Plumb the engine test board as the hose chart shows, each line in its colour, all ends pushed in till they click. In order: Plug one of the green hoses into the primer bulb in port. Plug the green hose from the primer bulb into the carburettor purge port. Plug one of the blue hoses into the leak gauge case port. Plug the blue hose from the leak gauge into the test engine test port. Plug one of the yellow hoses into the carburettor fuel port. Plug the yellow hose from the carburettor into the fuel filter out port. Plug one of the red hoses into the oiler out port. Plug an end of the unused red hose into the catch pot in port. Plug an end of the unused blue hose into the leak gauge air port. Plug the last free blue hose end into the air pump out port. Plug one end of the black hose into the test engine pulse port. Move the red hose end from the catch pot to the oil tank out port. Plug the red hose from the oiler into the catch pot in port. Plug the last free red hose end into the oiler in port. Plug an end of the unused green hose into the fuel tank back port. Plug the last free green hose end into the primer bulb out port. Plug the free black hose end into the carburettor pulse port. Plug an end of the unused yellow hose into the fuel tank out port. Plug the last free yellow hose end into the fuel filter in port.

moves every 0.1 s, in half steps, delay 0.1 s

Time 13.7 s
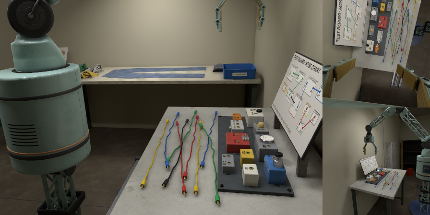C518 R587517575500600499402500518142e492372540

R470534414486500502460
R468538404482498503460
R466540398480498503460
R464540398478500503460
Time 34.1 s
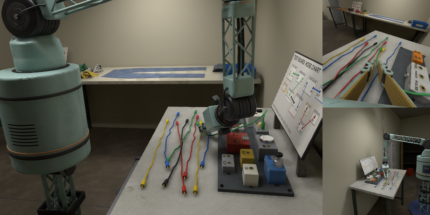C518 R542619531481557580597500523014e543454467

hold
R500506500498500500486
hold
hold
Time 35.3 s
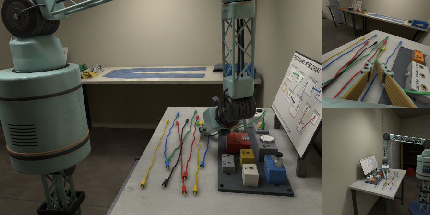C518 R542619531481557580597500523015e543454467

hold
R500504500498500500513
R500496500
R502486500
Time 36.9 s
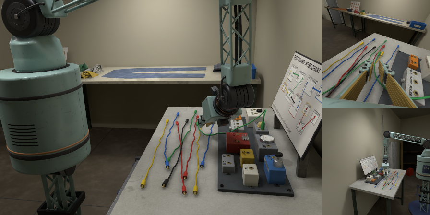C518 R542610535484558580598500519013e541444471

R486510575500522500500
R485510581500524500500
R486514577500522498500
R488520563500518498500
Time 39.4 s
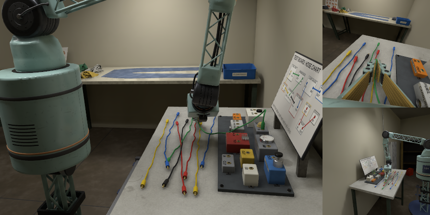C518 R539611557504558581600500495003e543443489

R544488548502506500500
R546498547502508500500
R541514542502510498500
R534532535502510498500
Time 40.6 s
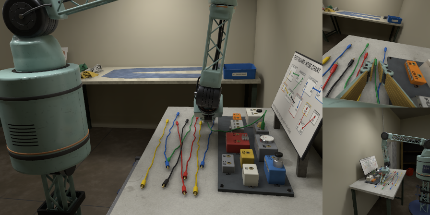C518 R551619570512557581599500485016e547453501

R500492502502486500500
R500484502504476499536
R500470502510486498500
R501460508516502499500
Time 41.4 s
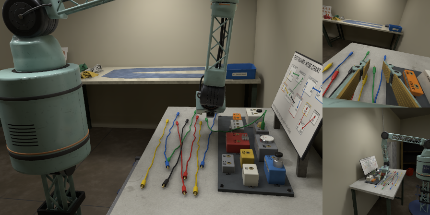C518 R552610575511546588599500488052e547453502

R502500510508504499500
hold
hold
hold
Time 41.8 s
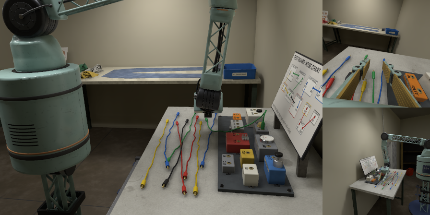C518 R552610577513543589599500485052e547456502

hold
R498500500500498500500
R498500498500494500500
R498498498500488500500
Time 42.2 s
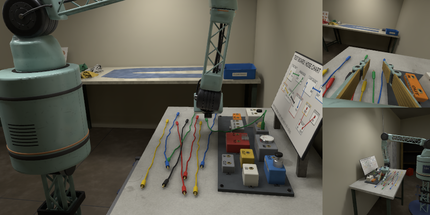C518 R552610577512543590599500487052e547456502

R499500496500484500500
R499500496500486500500
R497502496500492500500
R498500498500496500500
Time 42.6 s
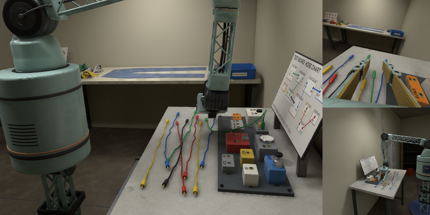C518 R551610577504542591600500496052e547456500

hold
R500500500
hold
hold
R500508498500500500470
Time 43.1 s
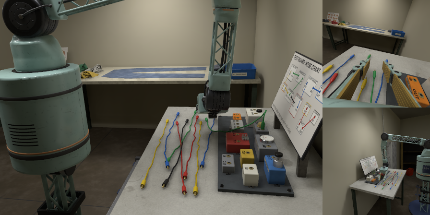C518 R551610577503542591600500496052e547456500

R499516496
R499530494
R499538494
R499538494
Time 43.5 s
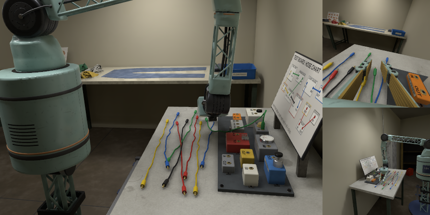C518 R551615576503542591600500497023e548461499

R499532496
R500522498
R500516500
hold
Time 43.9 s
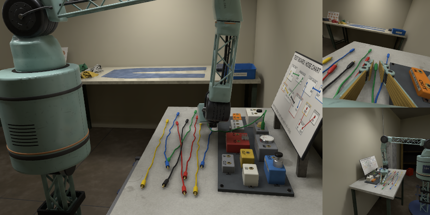C518 R551620575503542591600500497022e549467498

R500502500
hold
R500502500500500500490
R500502500500500500490
R500502500500500500490
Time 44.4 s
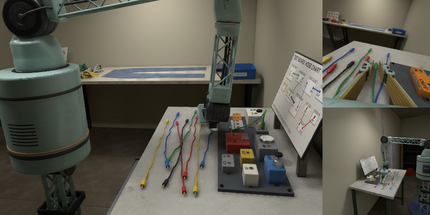C518 R551620575503542591600500497021e549467498

R500502500498500500491
R500502500498500500493
R500502500500500500493
R500502500500500500494
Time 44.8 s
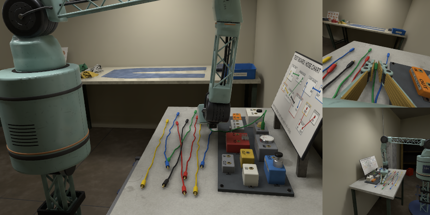C518 R551621575503542591600500497012e549467498

hold
hold
hold
hold
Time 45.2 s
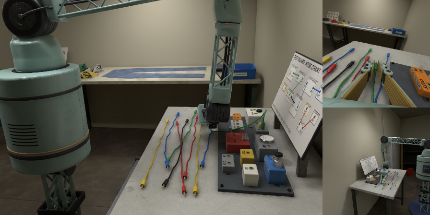C518 R551621575503542591600500496012e549467498

R500494500
R500480500
R500458500496500501500
R500442500492498503500
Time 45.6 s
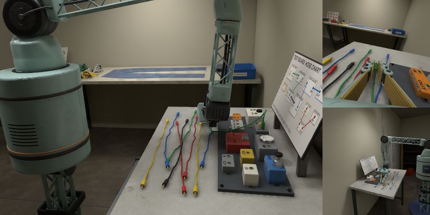C518 R551617575504542590600500496012e549463498

R501428496485494508500
R501422492478492514500
R499422484470490517500
R499426478464490518500
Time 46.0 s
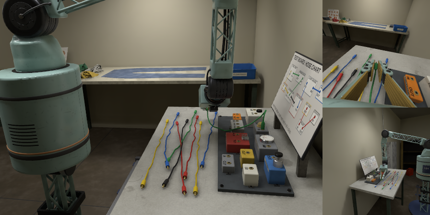C518 R551601573498554584600507498012e542438502

R498434472462490518500
R495440468460490515500
R494448462459492513500
R495452458457492511500
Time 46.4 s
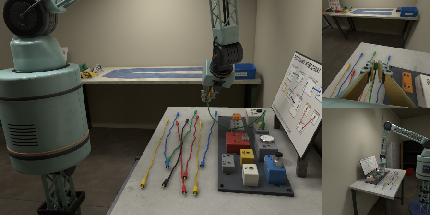C518 R550589567487573567599517500012e531413509

R497458458457494511500
R503462457455494509500
R509466456457496507500
R517470457456496505500
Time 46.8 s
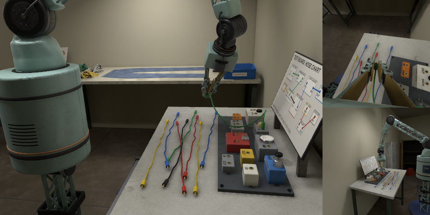C518 R550581558481587545597523497012e521398516

R526476457456498503500
R532482460454498501500
R540488461455498499500
R547494464455500497500
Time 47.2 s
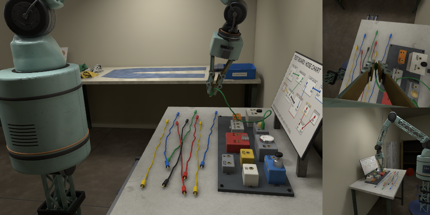C518 R556577549479596519597523491012e516393524

R553498467455500495500
R556502469454500493500
R558508470454500489500
R558518469453500487500
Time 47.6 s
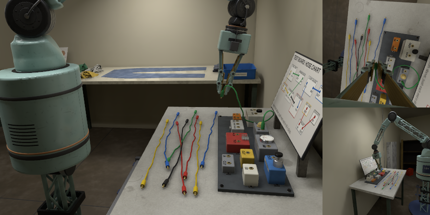C518 R566577543482598492597517485012e517397534

R554532471455500487500
R550544474457502485500
R539560480463502486500
R528568485471500486500
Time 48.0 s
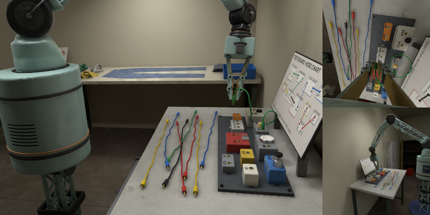C518 R576585537487594467598506479012e522409545

R515568492482498491500
R508562497
R504548499
R502534498
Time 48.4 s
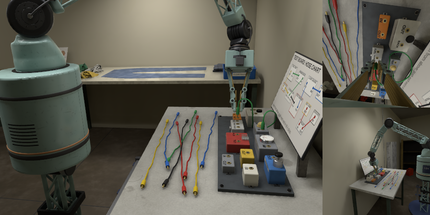C518 R578598536491591459598501480012e527421550

R500516498
hold
R500502500
hold
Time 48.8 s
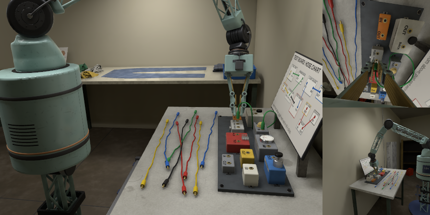C518 R578600536491591460598500480012e527422550

hold
R500508500
R500514500
R502518498
R502518500
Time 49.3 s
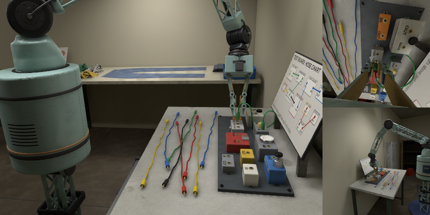C518 R578602536491591460598501480012e528424550

R500516500500500498500
R500516500
hold
hold
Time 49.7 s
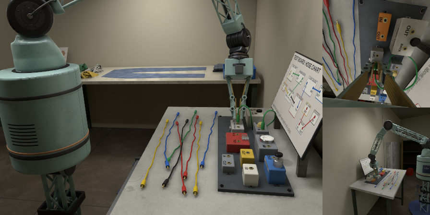C518 R578604536492591459598500480012e529426551

hold
R500514500
R500522500
R500522500
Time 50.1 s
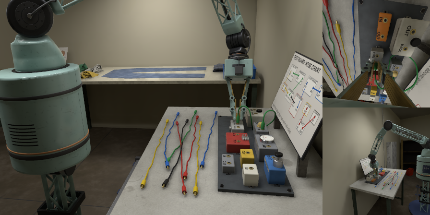C518 R578605536492591459598500480012e530426551

hold
hold
R500504498
R500498498
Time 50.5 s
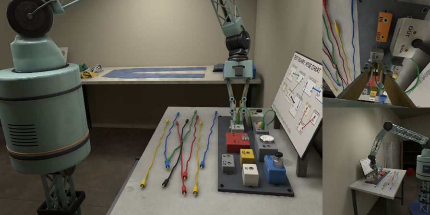C518 R578606536492591459598500480012e530427552

R500496500
R500496500
hold
hold
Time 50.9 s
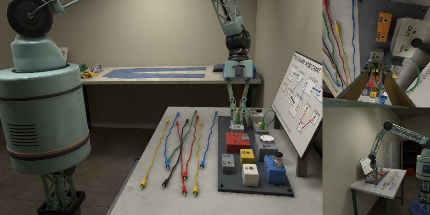C518 R578606536492591460598500480012e530426551

R500498500
R500500500500500500510
hold
hold
hold
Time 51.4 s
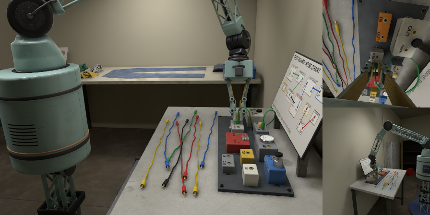C518 R578606536492591460598500480020e530426551

hold
R501492504
R502482510
R503462518
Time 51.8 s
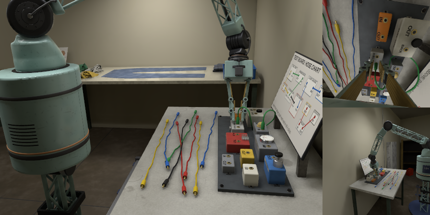C518 R578605536492591460598500480022e529425551

R506446523
R507422529502500502500
R503408534507500503500
R503404534517502505500
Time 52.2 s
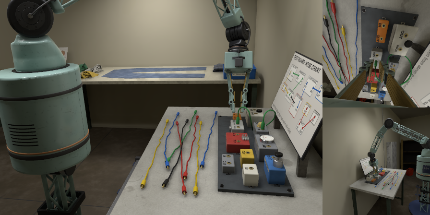C518 R580592542492592461598500480022e523415552

R499414531530502509500
R497438535538504512500
R493460544540504512507
R491480556542504509500
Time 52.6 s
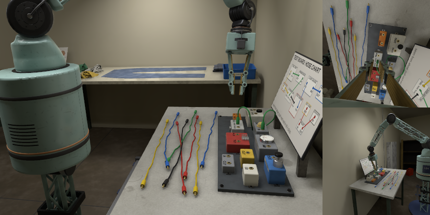C518 R579576549488597480598508480022e518402543

R489492556544504507515
R490498554545504505500
R490504554545504503508
R490506552547506501500
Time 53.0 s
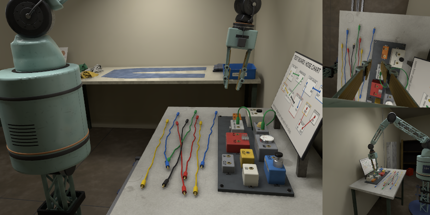C518 R577575561484599506597517482041e518399536

R488506553546506499506
R490506550546506497500
R490506550546506495500
R490508550545508493500
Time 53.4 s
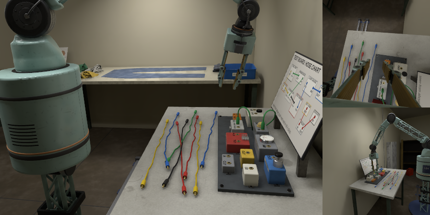C518 R574576572487593534597520484051e520400529

R489508548545508491500
R488512549543508489500
R489516548541510489500
R488522551541510487500
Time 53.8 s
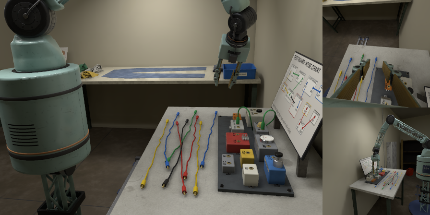C518 R572577582495581558597517485051e524405524

R488530551540510484500
R489540546540512482500
R490550540537514480500
R491560534537514478500
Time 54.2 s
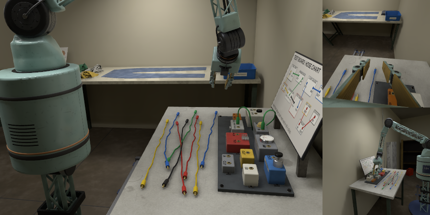C518 R569584592508564576598511481051e532418523

R490568528535514478500
R493574519527514481500
R494576515520512487500
R494570513513506492500
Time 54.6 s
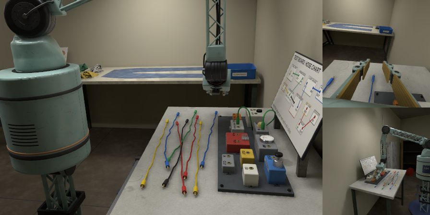C518 R568597598522546586597502474051e542443525

R496564511505504495500
R497548509502502498500
R497532507
R500516502
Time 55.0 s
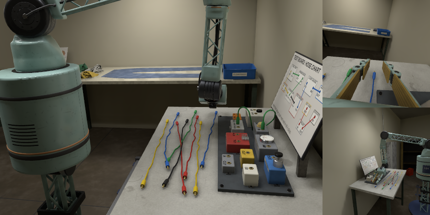C518 R567608600525542587596500473051e546456527

hold
hold
hold
hold
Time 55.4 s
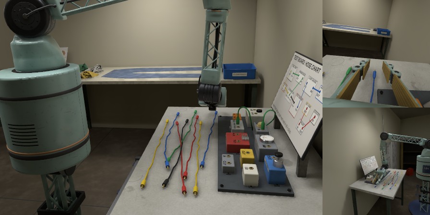C518 R567610600525542587596500472051e546456527

R500508498500500500470
R499516496
R499530494
R497536492
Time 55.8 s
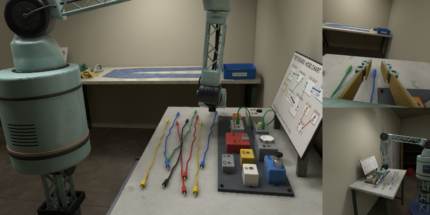C518 R567613600525542587596500472024e546459526

R497536494
R499530496
R500520500
R500516500498502500500
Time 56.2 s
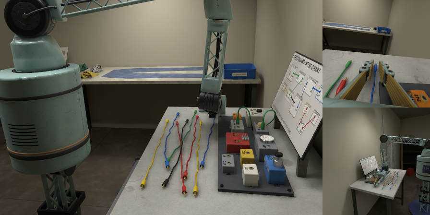C518 R567619599525542587596500473021e548466525

hold
hold
hold
R500500500500500500478
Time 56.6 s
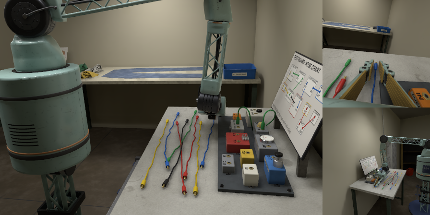C518 R567620599526542587596500472021e548466526

hold
hold
hold
hold
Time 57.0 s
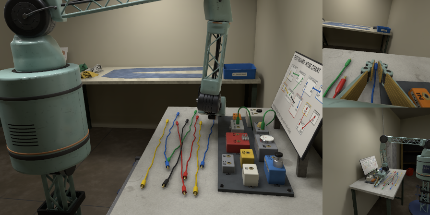C518 R567620599526542587596500472013e548467526

hold
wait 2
R500492500
R500480500
R500460498498498500500
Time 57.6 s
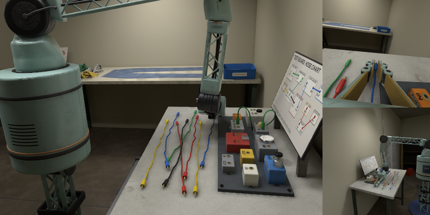C518 R567619599526542587596500472012e548465526

R499442496496496503500
R500422488491490506500
R496412474483484509500
R492412453476478512500
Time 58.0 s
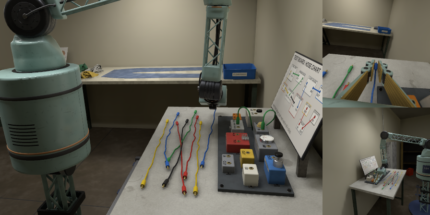C518 R567604596521548585597501476012e543446524

R491422433470476515500
R489440417468476513500
R488456411465476512500
R485466409463478510500
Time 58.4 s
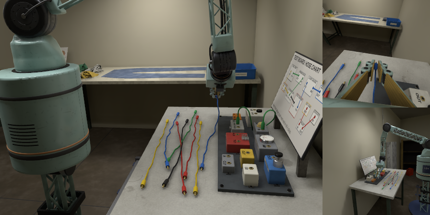C518 R564591581505565576599505490012e534421515

R486470411461480510500
R484470413461482508500
R484472415459482507500
R484472415458482505500
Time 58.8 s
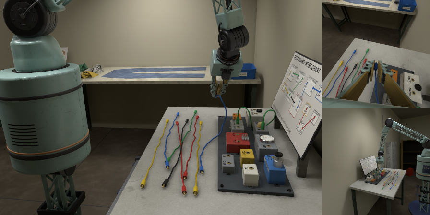C518 R560585563493581558600508500012e526405511

R484472415458482503500
R486474415458484501500
R491476416455484499500
R503478415455486497500
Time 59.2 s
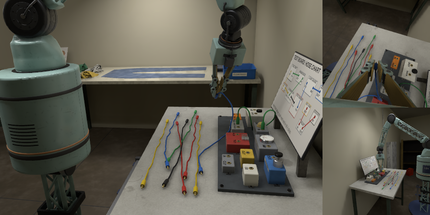C518 R558579546489593535599509508012e517393512

R515484415457486495500
R529490416457486495500
R542494420458486492500
R555498424458486491500
